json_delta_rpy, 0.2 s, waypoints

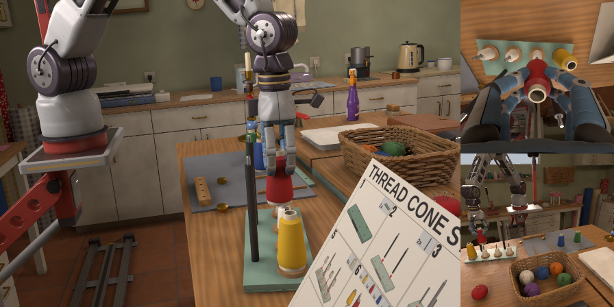R 678 -354 201, 0 -1 -100, -11 -99 1, 22, tips 18 -19 146, 18 19 147, -18 20 146, -18 -20 146. Base. Camera 500 -1141 458, 10 96 -27, 99 -13 -8

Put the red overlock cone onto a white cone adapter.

{"arm": {"position": {"x": 5.0, "y": -1.0, "z": -1.0}, "grip": 0.06, "thumb": {"thumb_x": 0.2, "thumb_y": 11.5, "thumb_z": -4.6}, "index": {"index_x": 1.0, "index_y": -18.0, "index_z": -7.0}, "middle": {"middle_x": 1.0, "middle_y": -15.3, "middle_z": -6.0}, "ring": {"ring_x": 1.0, "ring_y": 16.7, "ring_z": -6.6}}}
